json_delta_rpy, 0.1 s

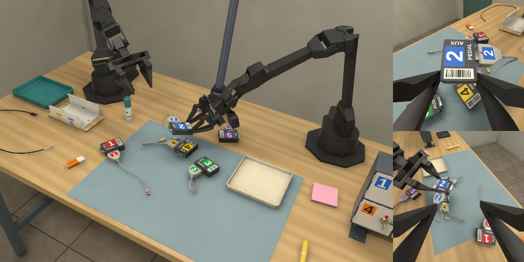R 313 -170 231, 33 63 -70, 89 -45 2, 66. L 300 -4 115, 54 -59 -61, -79 -60 -12, 49. Camera 1156 304 828, -74 -25 -62, -35 94 4

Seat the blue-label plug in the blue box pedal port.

{"left": {"position": {"x": -0.1, "y": -7.2, "z": -7.4}, "rotation": {"roll": -0.3, "pitch": 0.2, "yaw": -4.1}, "grip": 0.59}}
